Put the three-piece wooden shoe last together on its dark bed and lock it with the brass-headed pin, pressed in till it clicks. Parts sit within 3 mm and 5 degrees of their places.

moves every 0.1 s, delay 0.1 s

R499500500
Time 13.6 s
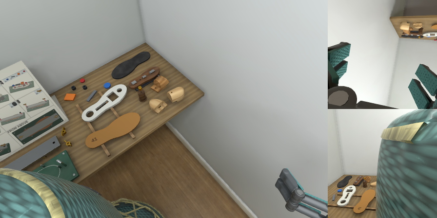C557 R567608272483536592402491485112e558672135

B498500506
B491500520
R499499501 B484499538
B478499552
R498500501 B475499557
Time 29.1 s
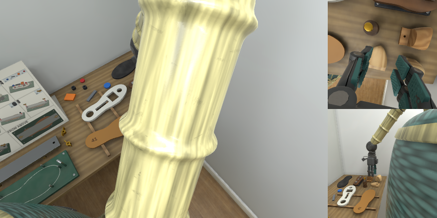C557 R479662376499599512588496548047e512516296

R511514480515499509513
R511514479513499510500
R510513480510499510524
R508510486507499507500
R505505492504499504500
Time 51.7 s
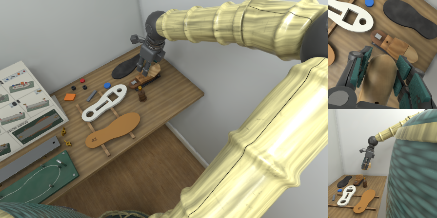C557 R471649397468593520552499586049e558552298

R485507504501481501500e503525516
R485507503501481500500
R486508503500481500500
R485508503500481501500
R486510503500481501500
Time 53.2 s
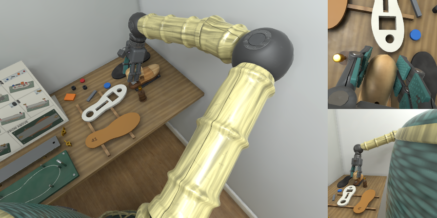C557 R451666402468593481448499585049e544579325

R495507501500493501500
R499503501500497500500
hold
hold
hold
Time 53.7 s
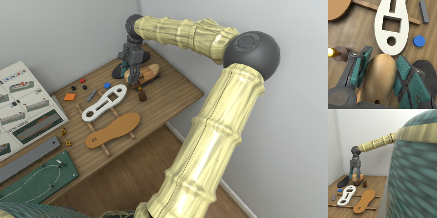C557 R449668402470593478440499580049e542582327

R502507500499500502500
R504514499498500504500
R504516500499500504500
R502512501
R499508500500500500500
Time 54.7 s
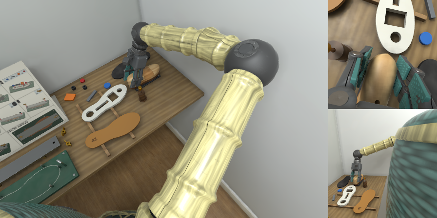C557 R451676403465591477440498580049e544588328

R499500499499500500515
hold
R499500500500500500500
hold
hold
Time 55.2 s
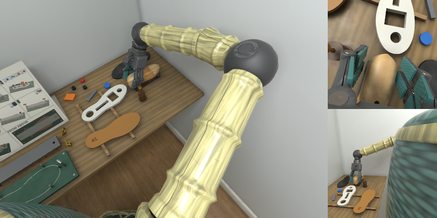C557 R451676403465591476440498580064e544588328

hold
R500493500
R500484500
R500474499500505499500e505487493
R501469498500510498500e507482490
R504470496501514497500e509477486
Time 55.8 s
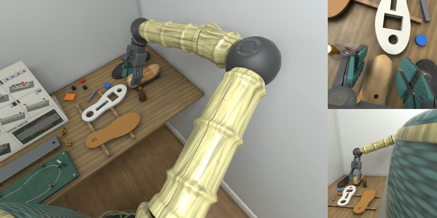C557 R451668402465591478444499583064e546583325

R506475494500517497491
R507480491500519498500
R509483488500519498484
R512486485500519498500
R514490483500519499492
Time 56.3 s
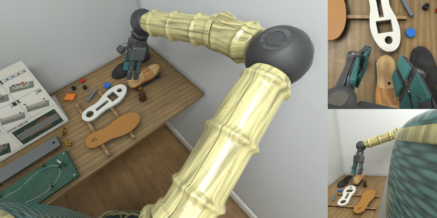C557 R455656398464593491475500597046e553570314

R514495482500519500500
R514499481500519500500e519488475
R513503482500518500500
R511506484499516501500
R507506489499512501500
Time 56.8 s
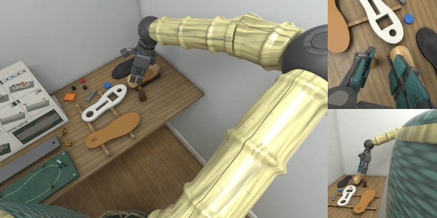C557 R463655388462592504510499599038e562563301

R504504494500507500500
R502502497500503500500
R500500499
hold
hold
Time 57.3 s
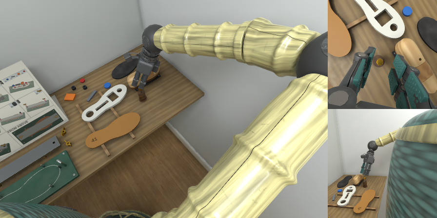C557 R464657385462592508520500598038e563561299

R495507500
R492515500
R490521500
R490522500
R492516500
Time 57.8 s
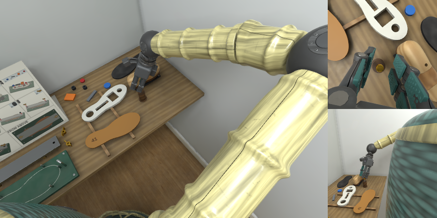C557 R461665386462592508519500598038e560563303

R495509501e498505506
R498504500e500504503
Re501502500
hold
R499499500500500500462
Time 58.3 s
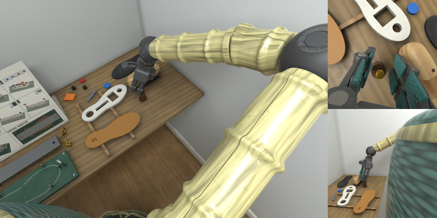C557 R460668386462592508519500598038e560565305

hold
hold
hold
hold
hold
R500491500
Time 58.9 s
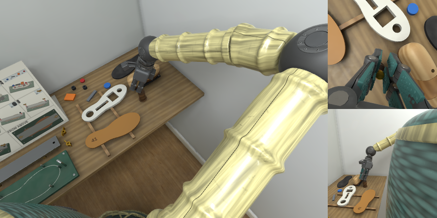C557 R459668386462592508519500598013e560565305

R500480500
R500464500
R499454503e501484488
R497453516e495488497
R495461530e487492508
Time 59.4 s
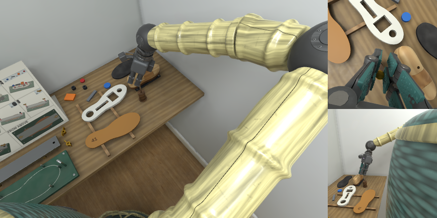C557 R459651387461592508520500598013e560558301

R493477543e480500520
R492491547e477507527
R493500539e481509523
R496504525e487507516
R498503511e494504507
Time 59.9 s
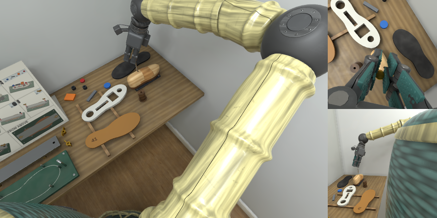C557 R456643408462592507519501598013e550561312

R499501503e498501502
hold
hold
R499502501
R499504503
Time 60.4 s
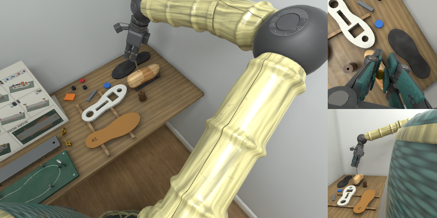C557 R456643410462592508520500598013e549561313

R499506502
R499507501
R500506500
R500505499
R500505499
